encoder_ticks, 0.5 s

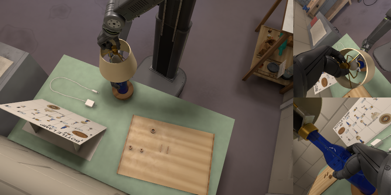R joints -3 -5 -5 55 128 -46 -57, 430 1 130, 23 97 -3, 97 -23 0, 47, tips 13 6 104, 18 66 105, 4 66 105, -10 68 102, -24 71 92. L joints 131 5 -139 108 -43 27 166, 424 -13 426, -7 30 -95, -24 92 31, 20, tips 13 -21 105, 20 -53 106, 6 -55 105, -8 -34 55, -18 -33 50. Torso joints 931. Base. Camera 789 371 1126, -33 -20 -92, -56 83 2
2014,1994,1992,2673,3503,1525,1404,47,13,6,104,18,66,105,4,66,105,-10,68,102,-24,71,92,3541,2105,465,3275,1558,2350,3932,20,13,-21,105,20,-53,106,6,-55,105,-8,-34,55,-18,-33,50,931,0,0,2048

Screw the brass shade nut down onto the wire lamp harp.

2014,1995,1991,2673,3504,1524,1407,32,13,24,103,17,58,105,4,63,105,-10,65,102,-24,67,92,3330,2195,697,3154,1483,2717,3262,1,14,-41,99,19,-46,102,4,-44,102,-8,-34,51,-17,-33,46,932,0,0,2048
